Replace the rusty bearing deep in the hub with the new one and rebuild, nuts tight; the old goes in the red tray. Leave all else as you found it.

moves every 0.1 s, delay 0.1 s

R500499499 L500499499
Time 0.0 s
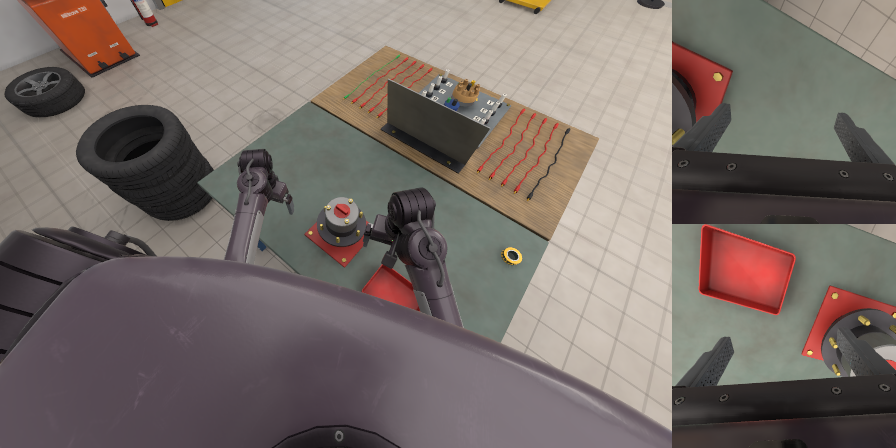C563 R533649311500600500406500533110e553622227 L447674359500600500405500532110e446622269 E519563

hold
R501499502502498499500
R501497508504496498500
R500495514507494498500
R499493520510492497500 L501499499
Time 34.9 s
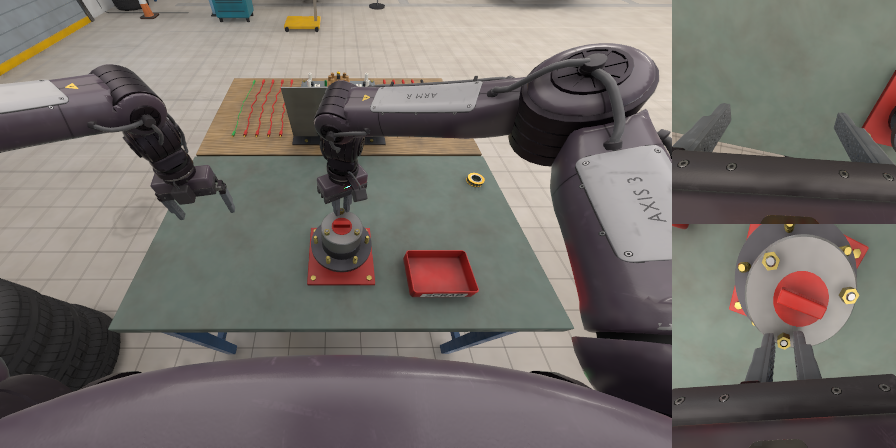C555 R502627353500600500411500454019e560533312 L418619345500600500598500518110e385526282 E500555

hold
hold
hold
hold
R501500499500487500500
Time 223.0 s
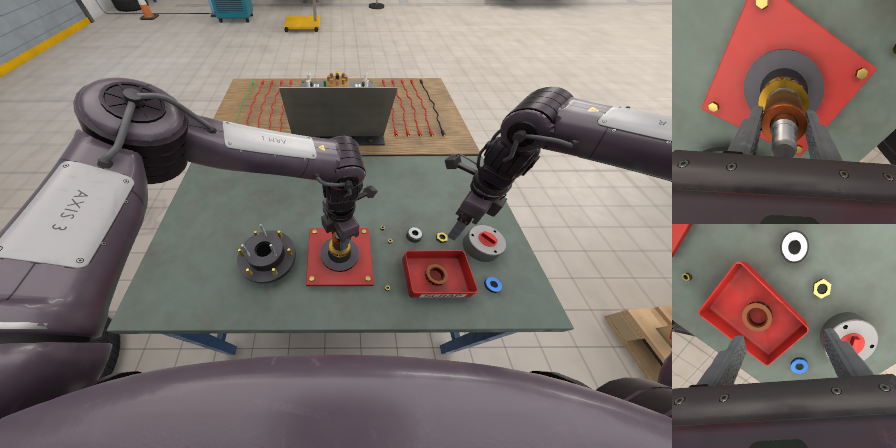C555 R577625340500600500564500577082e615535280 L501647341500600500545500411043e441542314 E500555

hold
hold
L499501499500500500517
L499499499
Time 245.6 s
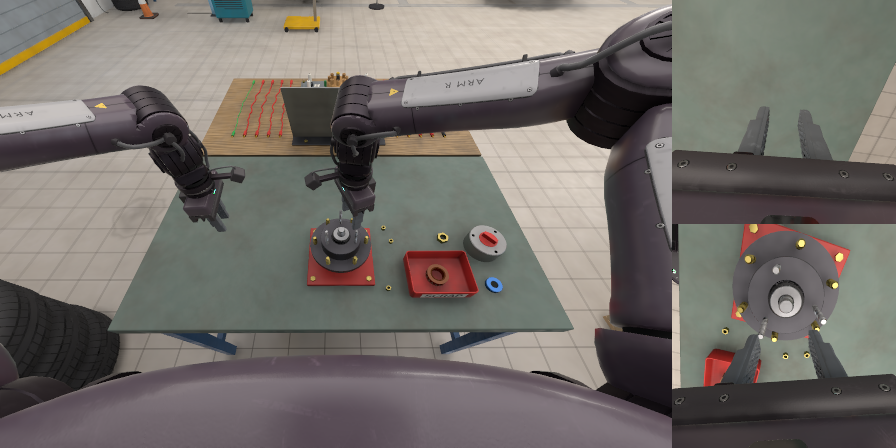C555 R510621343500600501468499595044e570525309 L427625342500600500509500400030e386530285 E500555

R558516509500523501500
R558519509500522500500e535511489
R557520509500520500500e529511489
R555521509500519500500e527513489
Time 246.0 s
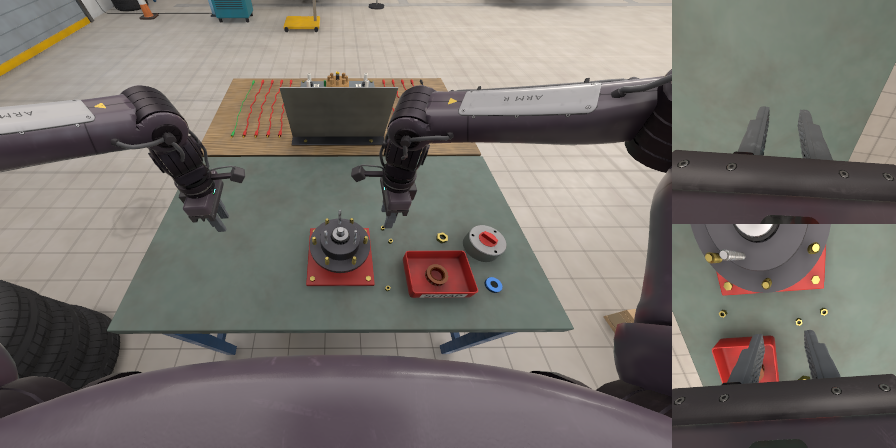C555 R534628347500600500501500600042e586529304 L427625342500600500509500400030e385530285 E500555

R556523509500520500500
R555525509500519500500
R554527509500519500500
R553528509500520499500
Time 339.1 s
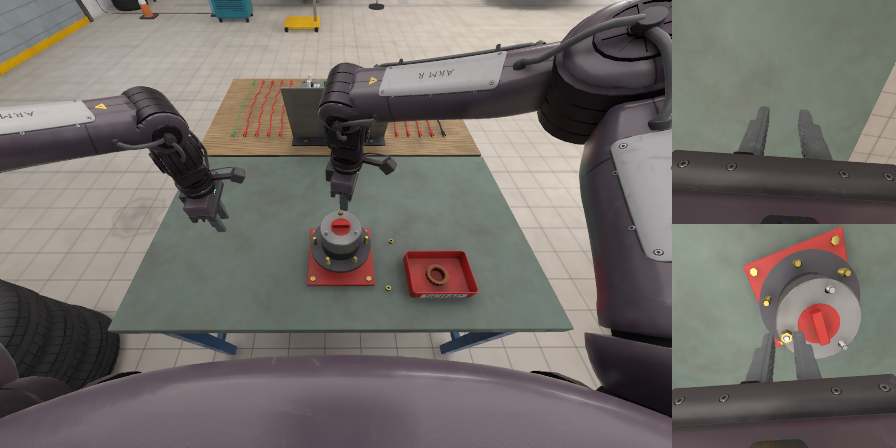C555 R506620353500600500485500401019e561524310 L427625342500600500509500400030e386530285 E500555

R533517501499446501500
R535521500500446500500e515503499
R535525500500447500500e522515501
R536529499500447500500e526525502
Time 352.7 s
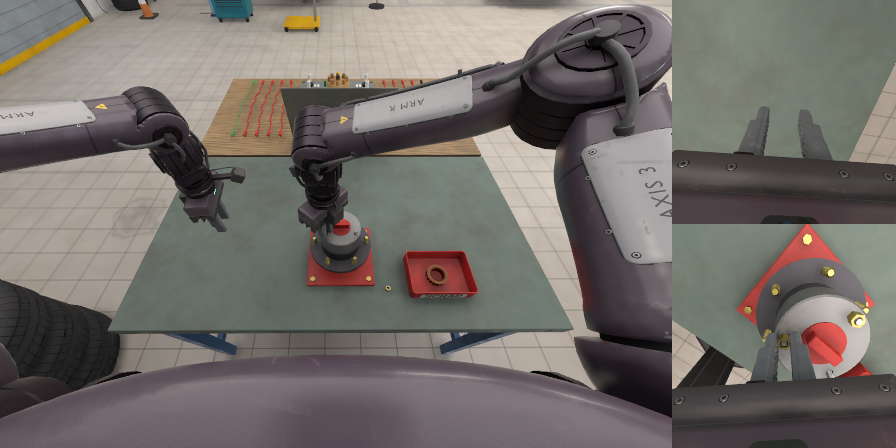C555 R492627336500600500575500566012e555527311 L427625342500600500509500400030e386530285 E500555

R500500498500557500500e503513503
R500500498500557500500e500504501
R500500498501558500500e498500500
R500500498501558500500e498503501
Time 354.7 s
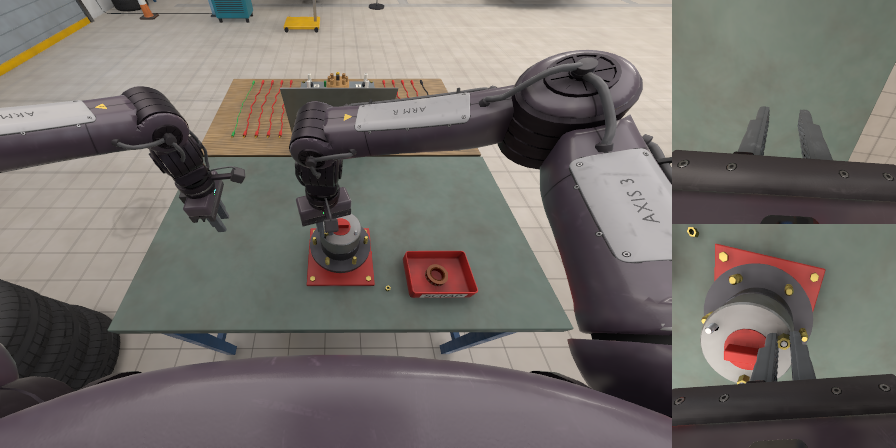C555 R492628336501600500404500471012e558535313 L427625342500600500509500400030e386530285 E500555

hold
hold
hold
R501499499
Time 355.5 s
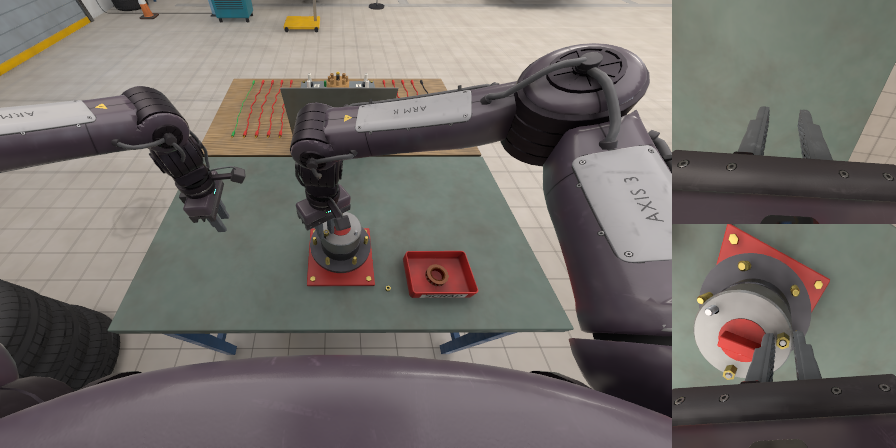C555 R492628336500600500420500439019e558533312 L427625342500600500509500400030e386530285 E500555

R501499498500442500500e492484496
R501499498499442500500
R501499499500443500500e490485495
R501500499500443501500
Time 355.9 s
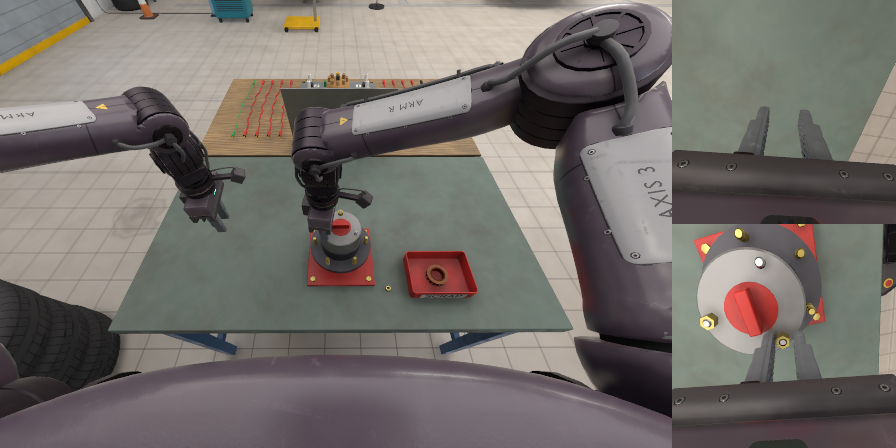C555 R492628336500600500496500400019e555526311 L427626342500600500509500400030e386530285 E500555

R501499499500443501500e490485494
R501499499500443500500
R501499499500443500500
R501499499500443500500e487486492
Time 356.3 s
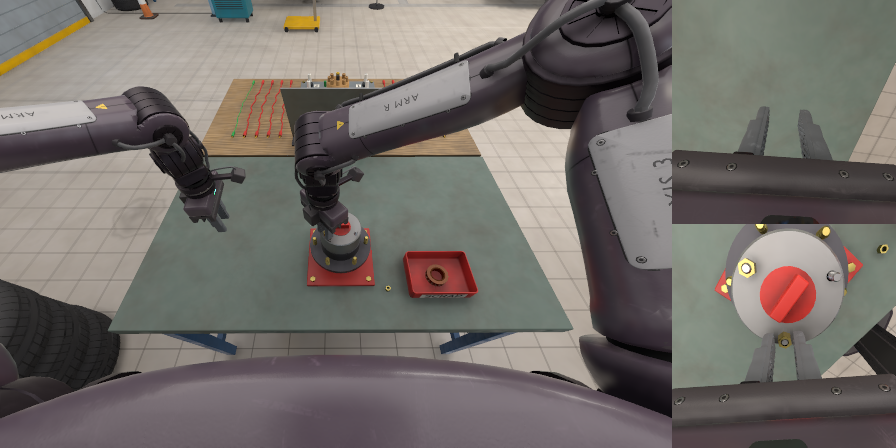C555 R492628336500600500574500432019e551519308 L427626342500600500509500400030e386530285 E500555

R501499499500443501500
R502499499500442501500e493494496
R502499499500443500500e497500500
R501500499500443500500e499504502
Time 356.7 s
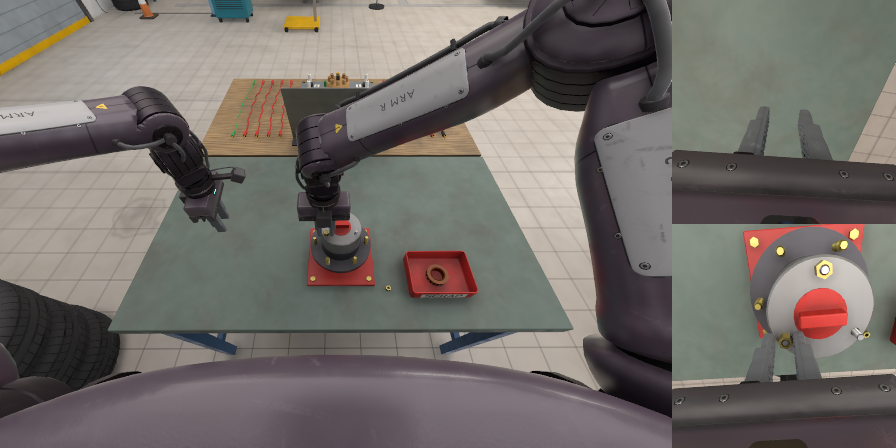C555 R492628336500600500599500513019e547513305 L427625342500600500509500400030e386530285 E500555

R501500499500442500500e499503501
R501499499500442501500e499502501
R501499499500443501500e497500500
R501500498500443500500e497501500
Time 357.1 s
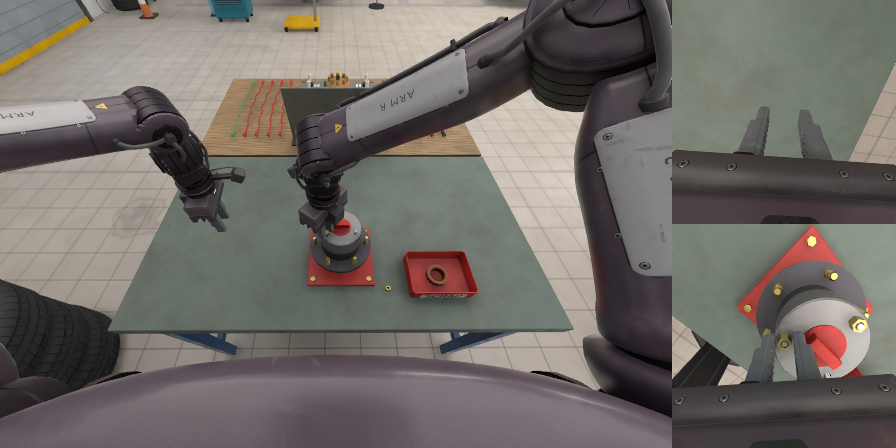C555 R492628336500600500554500584019e547514305 L427625342500600500509500400030e386531285 E500555

R501499498500443500500e498503501
R501499499500443500500e498502501
R501499500500442500500e498502501
R501500499500442500500e498502501
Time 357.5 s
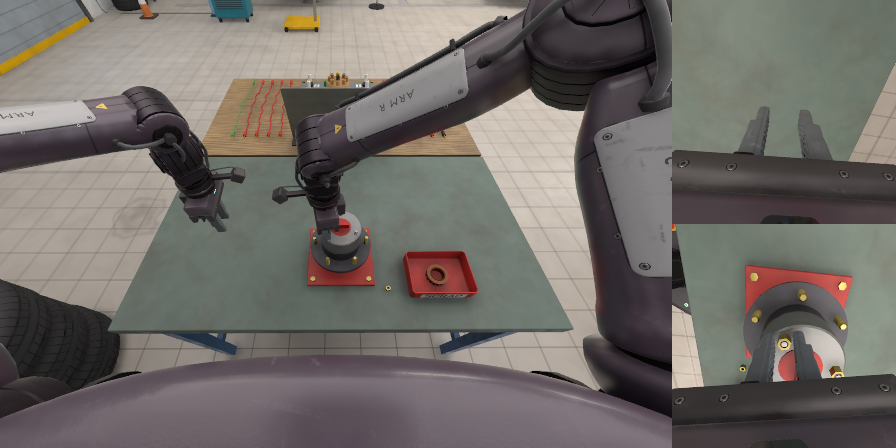C555 R492628336500600500470500595019e547513305 L427625342500600500509500400030e386530285 E500555

R501500499500456500481e499503501
R501499499500479500500
hold
hold
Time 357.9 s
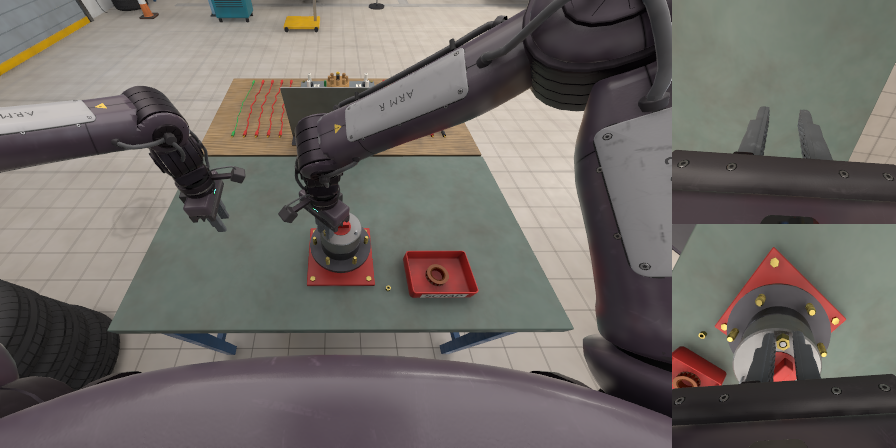C555 R492628336501600500427500568013e547513305 L427625342500600500509500400030e386530285 E500555

hold
hold
R500499499500513501500
R500499499500536501500
R500499499500552500500
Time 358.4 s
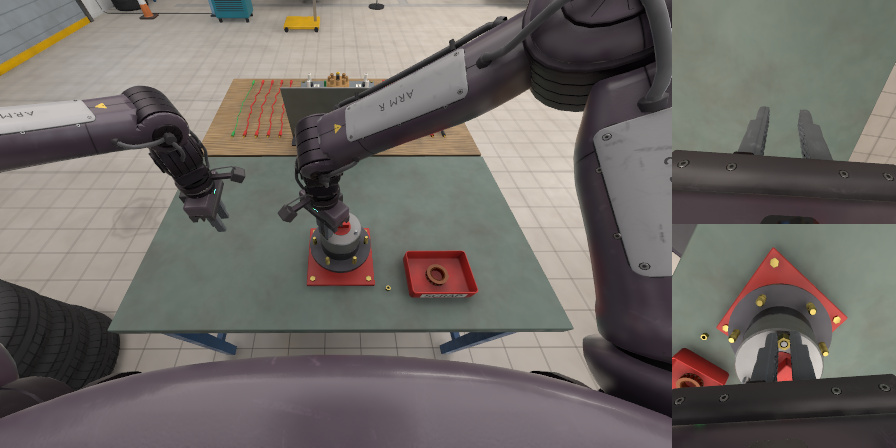C555 R492628336500600500433500574012e547514305 L427625342500600500509500400030e386530285 E500555

R500499499500557500500
R500499499501558500500
R500499499501558500500
R500499498501558501500
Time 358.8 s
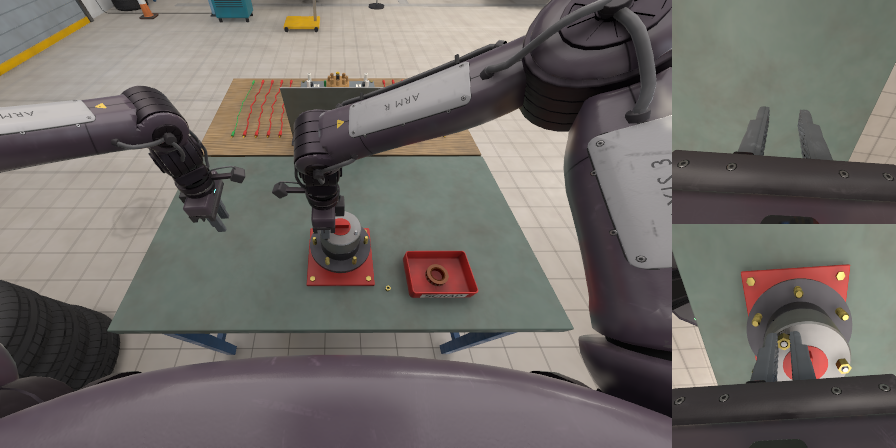C555 R492628336501600500508500600012e552521309 L427625342500600500509500400030e386530285 E500555

R500499498501558501500
R500499498500557500500e505516505
R500499498500557500500
R500499498500558500500
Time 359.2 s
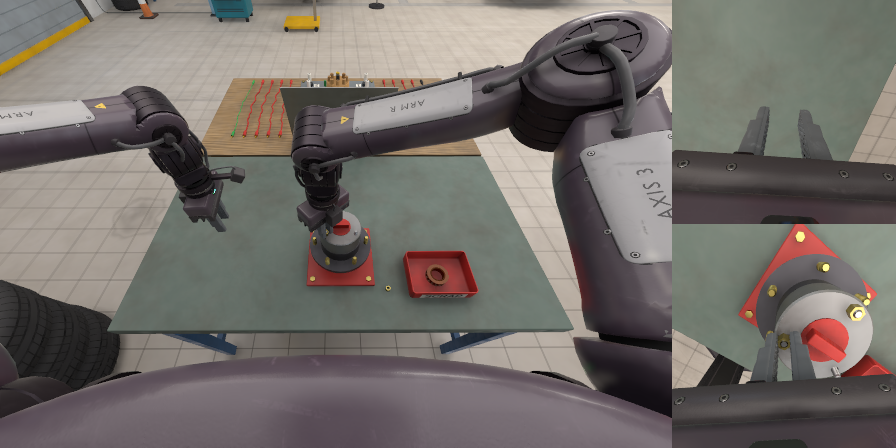C555 R492628336500600500582500558012e556528311 L427625341500600500509500400030e386530285 E500555

R500499498500558500500e502508502
R500499498500557500500e500504501
R500499498501557500500e498503501
R500499498501558500500e499504501
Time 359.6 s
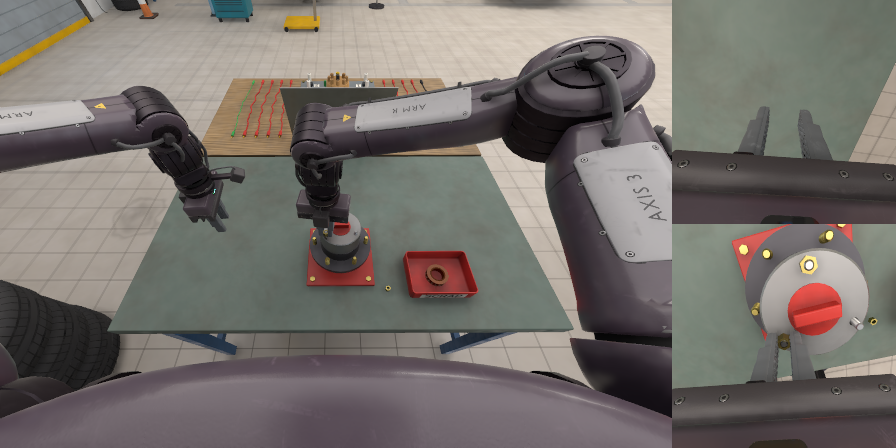C555 R492628336500600500597500475012e557532312 L427625341500600500509500400030e386530285 E500555

R499499498500558500500e498500500
R499499498500557500500e498500500
R499499498500557500500e498500500
R499500498500557500500e498500500
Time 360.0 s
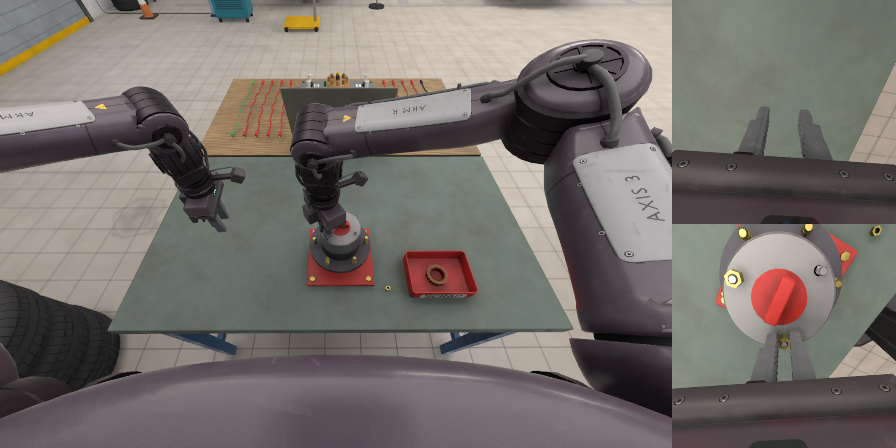C555 R492628336500600500542500409012e557533312 L427625342500600500509500400030e385530285 E500555

R499500498501557500500e499501500
R499500498501557500500e498500500
R499500499500557500500e499503501
R499499499500557500500e498500500
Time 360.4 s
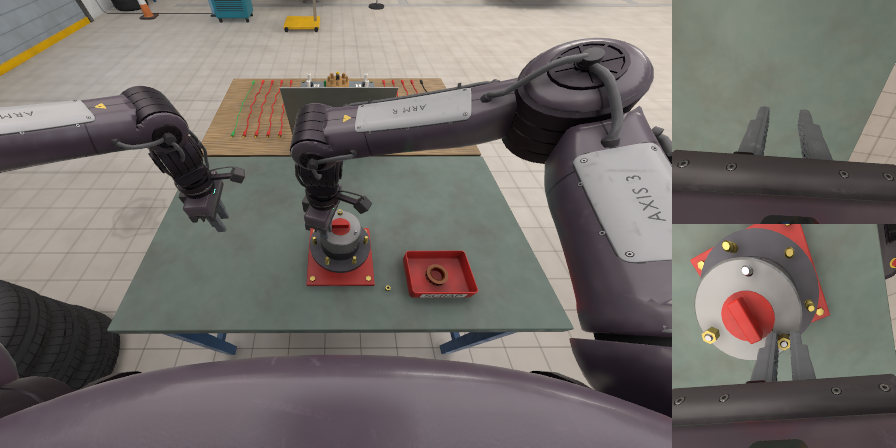C555 R492628336500600500458500409012e557532312 L427625342500600500509500400030e385530285 E500555

R499499499501557500500
R499499499501544500500e501509502
R500499499500521501500
R500499499500506501500
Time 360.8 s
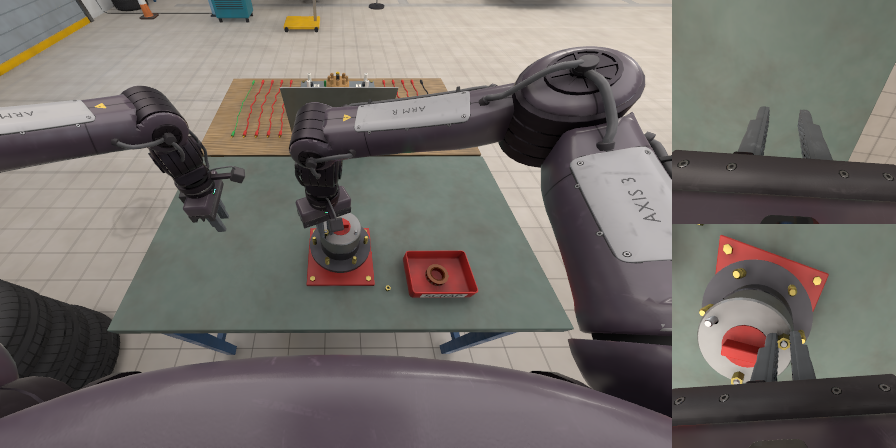C555 R492628336501600500406501466012e557534313 L427625342500600500509500400030e386530285 E500555

hold
hold
R500499499500499501510
R500499499500499501507
hold
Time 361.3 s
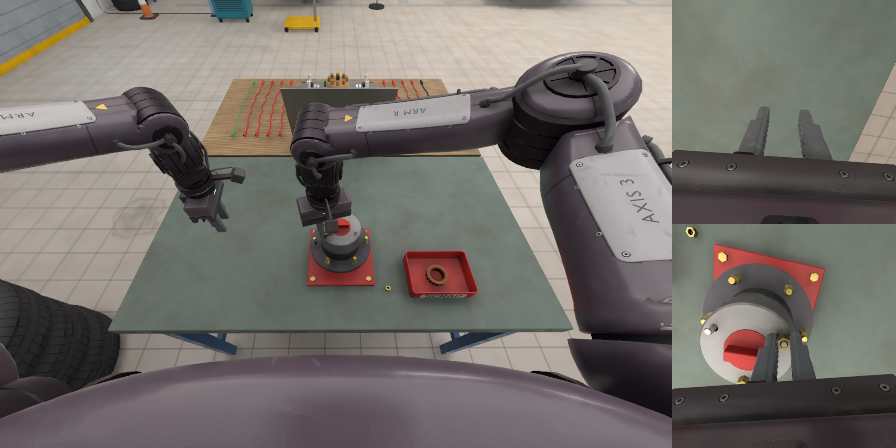C555 R492628336500600500404500471012e558535313 L427626342500600500509500400030e386531285 E500555

hold
hold
hold
R501500498500487500500
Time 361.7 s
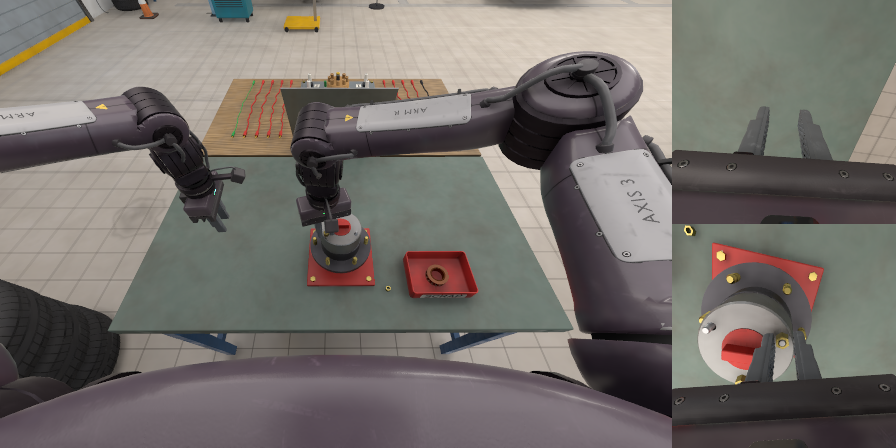C555 R492628336500600500404500471019e558535313 L427626342500600500509500400030e386530285 E500555

R501500499500464500500e494490498
R501499499501448500500
R501499499500443500500
R501499498500442500500e491485496
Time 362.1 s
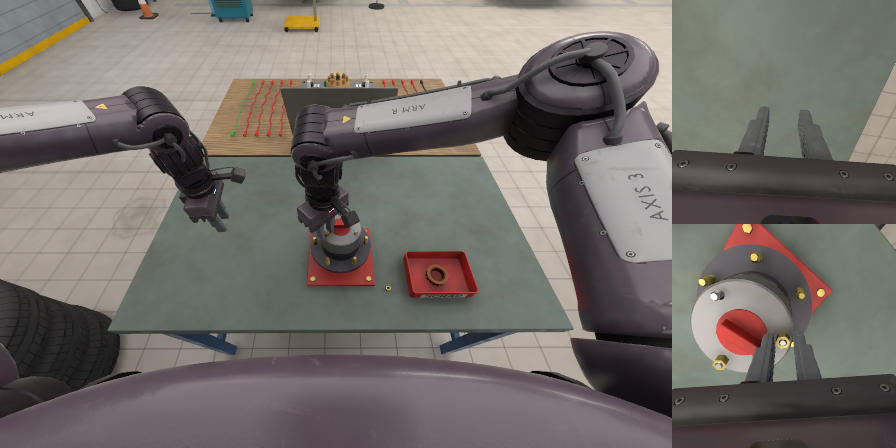C555 R492628336500600500436500424019e557531312 L427625342500600500509500400030e386530285 E500555

R501499499500443501500
R502499499500443500500e491485495
R502499499500443500500
R501499499500443500500e488484493
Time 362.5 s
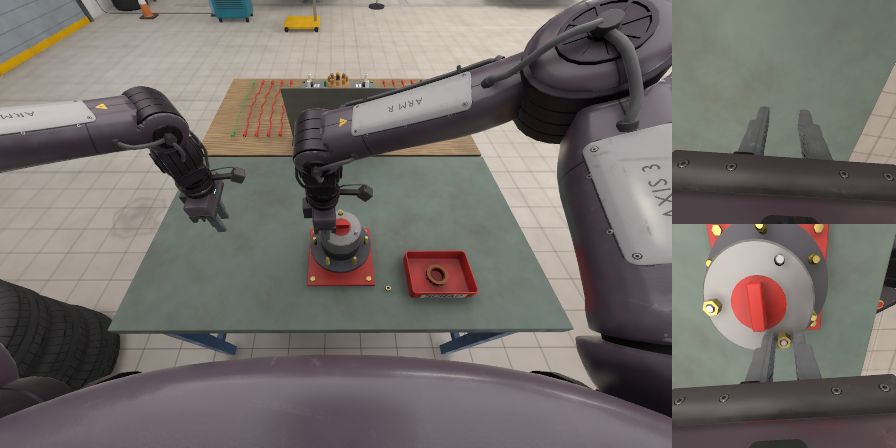C555 R492628336500600500517500402019e554524310 L427625342500600500509500400030e386530285 E500555

R501500498500442500500
R501499499500442500500e487484492
R501499499500443501500
R501499499500443501500e492492495
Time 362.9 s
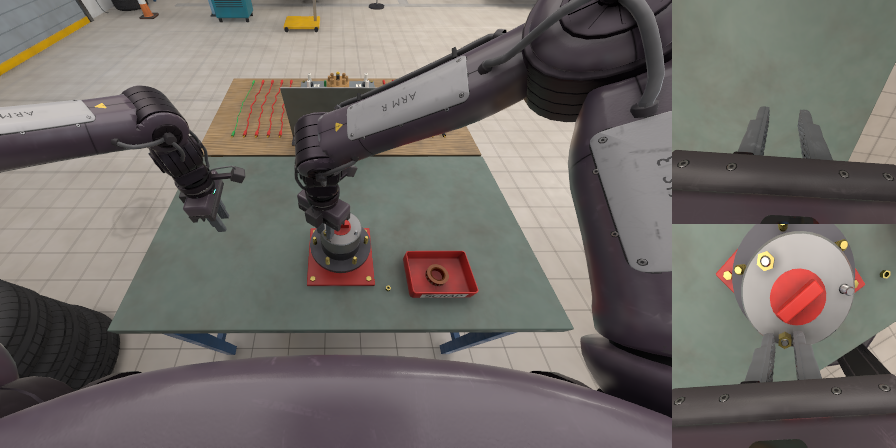C555 R492628336500600500587500450019e549517307 L427625342500600500509500400030e386530285 E500555

R501500499500443500500e494497498
R501499499500443500500e496500500
R501499499500443500500e498502501
R501499499500443500500e499502501
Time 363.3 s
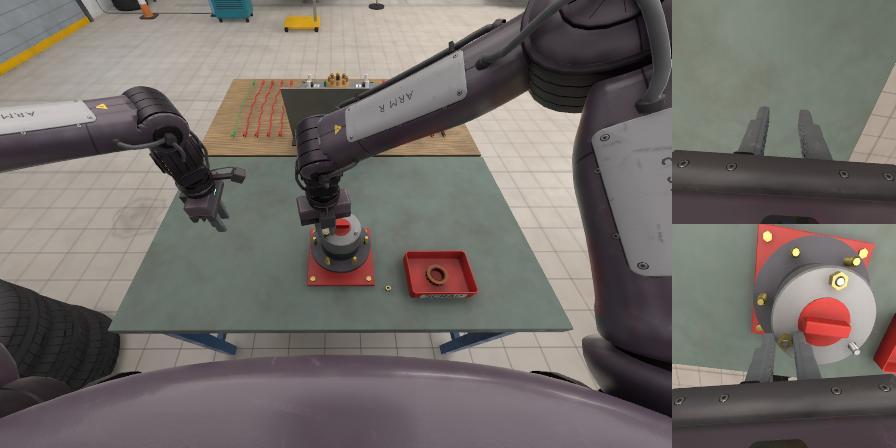C555 R492628336500600500594500534019e547514305 L427625342500600500509500400030e386530285 E500555

R501499499500442500500e499503501
R501499499499442500500e498501500
R501500498499443500500e498501500
R501499499500443501500e499501501
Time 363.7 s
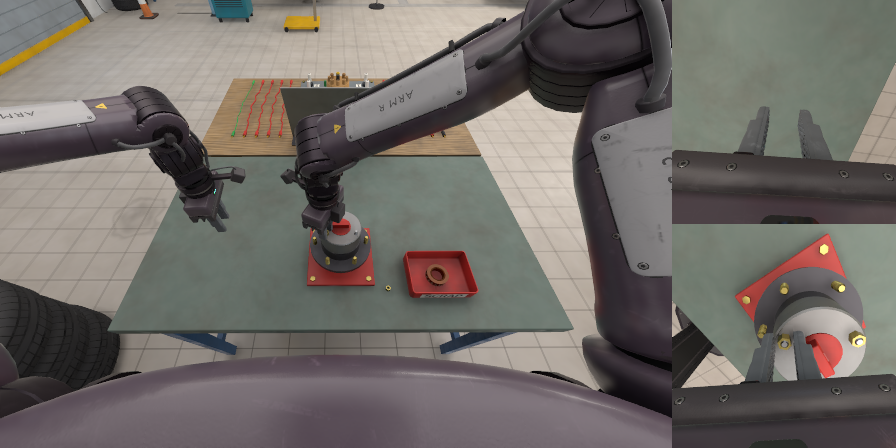C555 R492628336500600500534500594019e547514305 L427625342500600500509500400030e386530285 E500555

R501500499500443501500e499502501
R501500499500443500500e498502501
R501499499500443500500e497501500
R501499499500456500481e497501500
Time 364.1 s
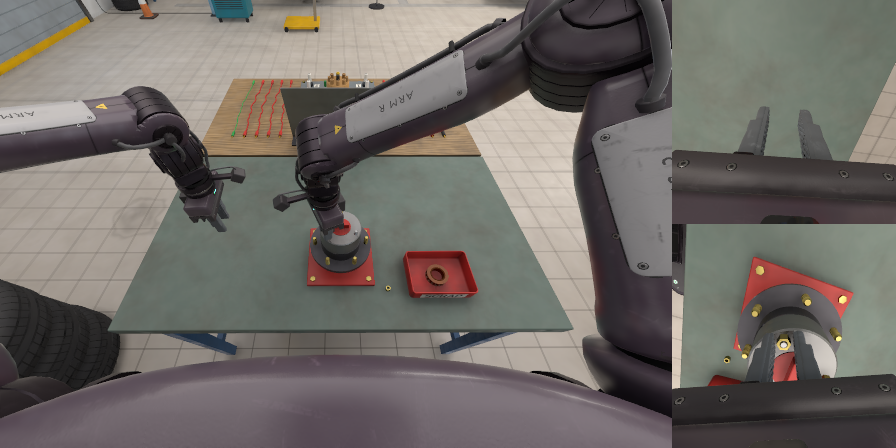C555 R492628336500600500450500587019e547514305 L427625342500600500509500400030e386530285 E500555

R501499498500478500500
hold
hold
hold
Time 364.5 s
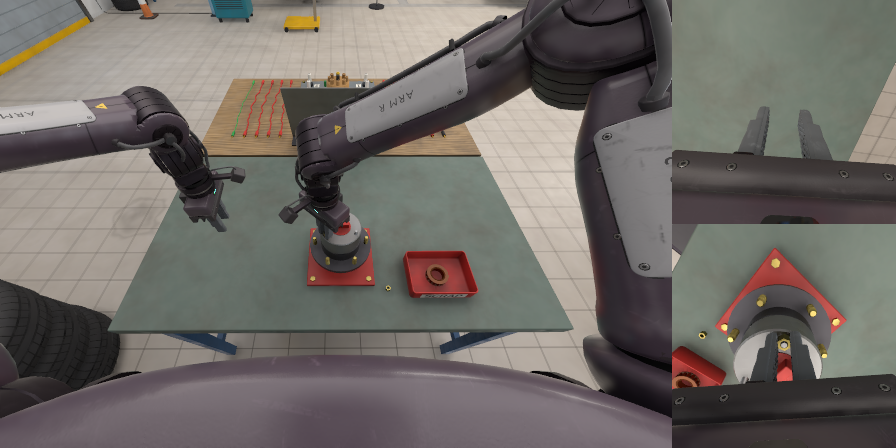C555 R492628336500600500427500568012e547513305 L427625342500600500509500400030e386530285 E500555

hold
R501500500500513500500
R501500500500534500500
R501500500500549500500
R501500499500554500500
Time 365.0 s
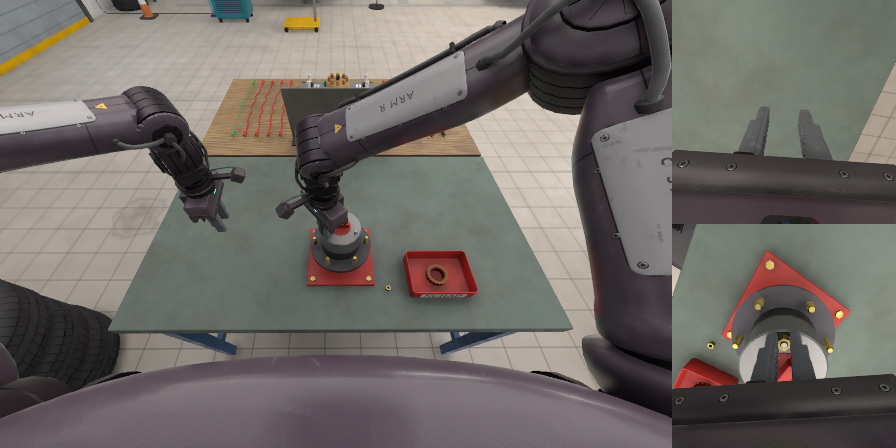C555 R492628336500600500445500583012e548515306 L427625342500600500509500400030e386530286 E500555

R501500499501555500500
R501500499501555500500
R501500498500554500500
R501500498500554500500
